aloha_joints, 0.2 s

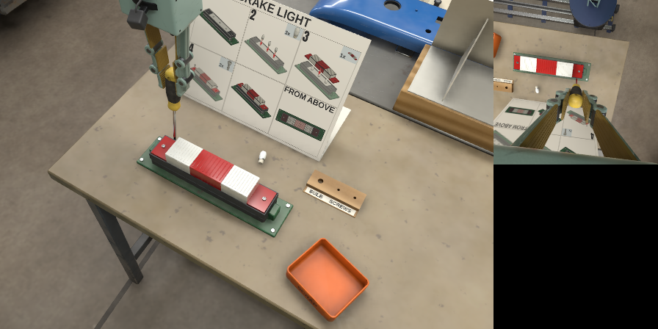R joints 5 34 103 0 43 -5, 779 -70 221, 1 0 -100, 0 100 0, 31. Torso joints 148. Camera 286 -509 890, 49 26 -83, 51 -86 3
[0.093, 0.585, 1.806, -0.001, 0.744, -0.094, 0.18, 0.148]

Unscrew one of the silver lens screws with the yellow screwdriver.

[0.095, 0.576, 1.821, -0.001, 0.766, -0.095, 0.12, 0.148]
